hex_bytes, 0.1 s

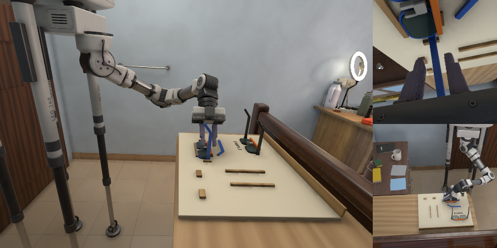R 90 277 568, 3 77 -63, 100 0 4, 28. Base. Camera 348, 2 35 94, 100 -6 0

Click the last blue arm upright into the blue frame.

80780F77F7FA86D804BF7800800800
